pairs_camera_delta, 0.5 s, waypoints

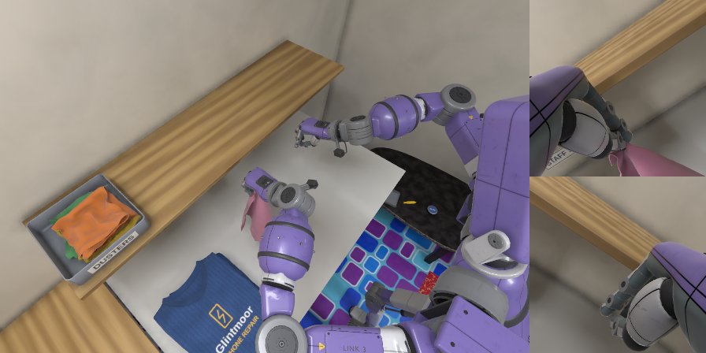R 121 -111 951, -30 40 87, -75 -66 4, 0, tips 12 42 120, 26 52 126, 3 53 125, -13 54 122. L -25 33 856, -20 30 93, 68 73 -9, 0, tips 13 -47 123, 22 -50 126, 1 -52 126, -13 -47 121. Base. Camera 1826, 0 -56 -83

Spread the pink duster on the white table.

R: position x=+40 y=+37 z=+16 rotation rx=-3.7 ry=+2.1 rz=-6.7 grip=+33 thumb thumb_x=+0 thumb_y=-19 thumb_z=+3 index index_x=-1 index_y=+19 index_z=+1 middle middle_x=+1 middle_y=+17 middle_z=+0 ring ring_x=+0 ring_y=+15 ring_z=+0 | L: position x=+35 y=+51 z=+0 rotation rx=-2.1 ry=+2.5 rz=-0.4 thumb thumb_x=+9 thumb_y=-38 thumb_z=-25 index index_x=-5 index_y=+27 index_z=-15 middle middle_x=+4 middle_y=+15 middle_z=-8 ring ring_x=+0 ring_y=+0 ring_z=+0 | base forward=+0 left=+0 turn_left=+0.0
